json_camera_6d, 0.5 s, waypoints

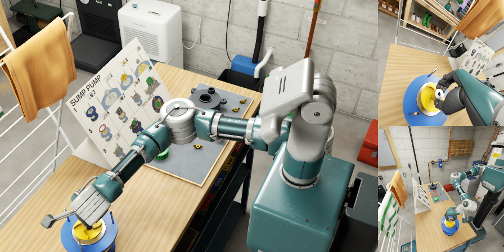R -283 261 1234, 1 71 70, -43 -63 65, 21, tips 14 28 124, 25 65 126, 6 65 125, -10 43 56, -22 41 51. Base. Camera 1194, -1 -72 -70
{"arm": {"position": [-0.283, 0.261, 1.234], "rotation": [-0.904, 0.308, -0.296, -0.427, -0.630, 0.648], "gripper": 0.021, "thumb": [0.014, 0.028, 0.124], "index": [0.025, 0.065, 0.126], "middle": [0.006, 0.065, 0.125], "ring": [-0.010, 0.043, 0.056], "little": [-0.022, 0.041, 0.051]}, "base": [0.000, 0.000, 0.000]}

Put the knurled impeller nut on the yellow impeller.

{"arm": {"position": [-0.283, 0.259, 1.232], "rotation": [-0.587, 0.577, -0.567, -0.809, -0.405, 0.426], "gripper": 0.032, "thumb": [0.016, 0.024, 0.124], "index": [0.024, 0.071, 0.125], "middle": [0.006, 0.071, 0.124], "ring": [-0.010, 0.043, 0.059], "little": [-0.021, 0.039, 0.053]}, "base": [0.000, 0.000, 0.000]}
